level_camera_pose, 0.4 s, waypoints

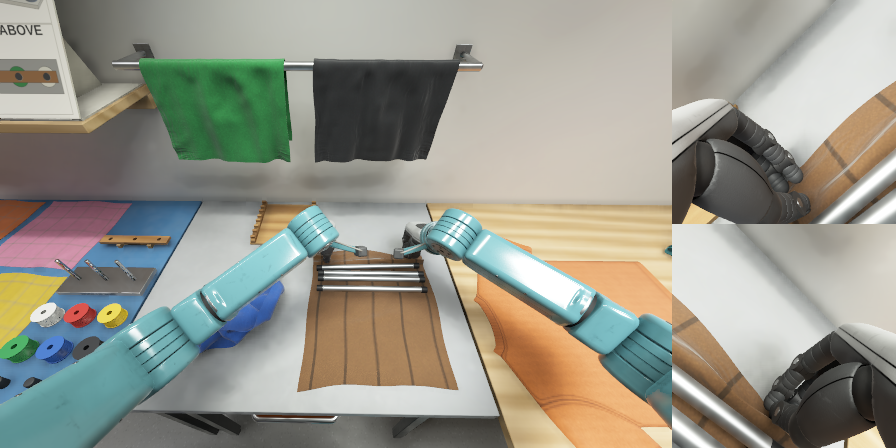R 184 516 404, 0 100 1, 1 -1 100, 0, tips 15 50 119, 22 54 124, 4 52 122. L -22 514 408, 0 100 1, -1 1 -100, 9, tips 15 -35 125, 21 -58 126, 4 -58 125. Base. Head 0 45. Camera 1290, 0 71 71, 100 0 0
R546629351500600501501499600000t500500500i500500500m500500500 L495629352500600501499501400009t500500500i500500500m500500500 B500500500 E500500

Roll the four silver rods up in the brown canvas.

Rt501493505i500499502m500500503 L494629352500600501499501400000t500492500i500508500m500508500
